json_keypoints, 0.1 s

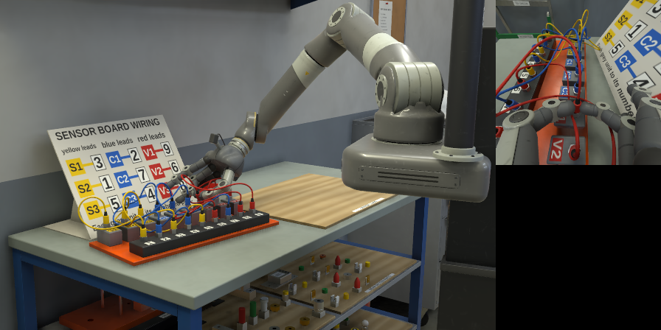R 624 -116 75, 30 74 -61, 92 -38 0, 6, tips 0 -18 158, 30 95 176, 0 12 160, -30 95 176. Base. Camera -158 1385 506, 38 -90 -20, -92 -39 1
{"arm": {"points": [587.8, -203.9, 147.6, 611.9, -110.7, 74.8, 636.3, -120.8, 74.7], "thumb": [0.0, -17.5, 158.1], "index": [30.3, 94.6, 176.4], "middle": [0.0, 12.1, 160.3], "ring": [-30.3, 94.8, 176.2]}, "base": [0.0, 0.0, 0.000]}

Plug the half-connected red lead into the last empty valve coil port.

{"arm": {"points": [582.8, -211.7, 142.8, 610.5, -119.3, 70.7, 628.9, -127.0, 70.7], "thumb": [0.0, -8.6, 153.1], "index": [30.3, 93.7, 176.4], "middle": [0.0, -2.9, 152.3], "ring": [-30.3, 93.9, 177.1]}}
